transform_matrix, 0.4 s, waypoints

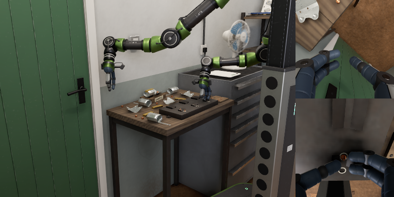R 352 84 34, -5 -11 -99, 39 -92 8, 11, tips 0 -14 127, 12 15 131, -12 13 130. L 494 679 184, 0 0 -100, -77 64 0, 17, tips 0 17 146, 12 -17 147, -12 -17 147. Base. Camera -891 1354 558, 80 -53 -28, -56 -83 -2
right matrix: 0.921 0.387 -0.050 0.352 0.380 -0.918 -0.112 0.084 -0.089 0.084 -0.992 0.034; gripper: 0.011; thumb: 0.000 -0.014 0.127; index: 0.012 0.015 0.131; middle: -0.012 0.013 0.130
left matrix: -0.643 -0.765 -0.004 0.494 -0.765 0.643 -0.003 0.679 0.005 0.001 -1.000 0.184; gripper: 0.017; thumb: 0.000 0.017 0.146; index: 0.012 -0.017 0.147; middle: -0.012 -0.017 0.147
base: 0.000 0.000 0.000

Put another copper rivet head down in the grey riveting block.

right matrix: 0.920 0.388 -0.051 0.351 0.380 -0.918 -0.114 0.086 -0.091 0.086 -0.992 0.047; gripper: 0.020; thumb: 0.000 -0.022 0.132; index: 0.012 0.015 0.130; middle: -0.012 0.014 0.131
left matrix: -0.643 -0.765 -0.004 0.494 -0.765 0.643 -0.003 0.679 0.004 0.001 -1.000 0.183; thumb: 0.000 0.018 0.145; index: 0.012 -0.017 0.146; middle: -0.012 -0.017 0.146
